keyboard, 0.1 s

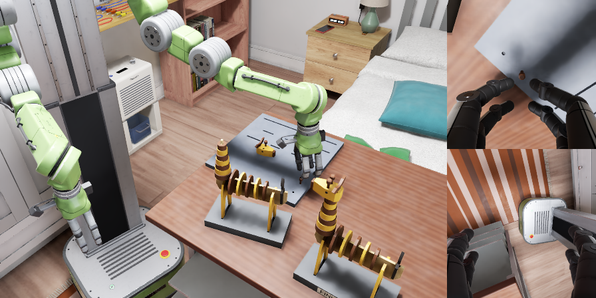R -393 763 675, -14 97 18, -61 -23 76, 126, tips 18 -74 147, 18 74 147, -18 74 147, -18 -74 147. L 232 786 890, 10 100 1, -16 0 99, 20, tips 19 18 147, 18 -18 147, -18 -18 147, -18 18 147. Base. Camera 855, -2 62 79, 100 3 0

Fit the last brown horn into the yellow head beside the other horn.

L> f7 x1 thumb 0 -1 0 index 0 2 0 middle 0 2 0 ring 0 -2 0
